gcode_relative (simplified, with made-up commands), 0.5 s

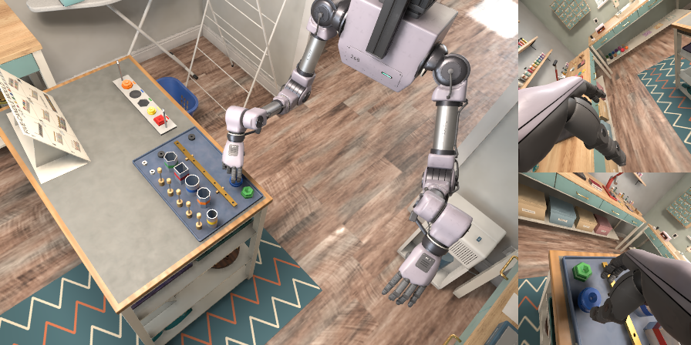R 494 -224 75, 0 0 -100, 82 57 0, 57, tips 15 11 124, 24 83 125, 5 83 125, -11 40 66, -27 38 59. L 592 425 292, 0 0 -100, -100 0 0, 96, tips 15 12 123, 26 -105 124, 5 -106 125, -16 -106 122, -40 -102 103. Base. Camera 1174 277 1292, -49 -29 -82, -61 78 9

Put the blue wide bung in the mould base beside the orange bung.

T1 G91 G1 X-0.7 Y0.2 Z-11.1 A0.0 B0.0 C0.0 S57.0
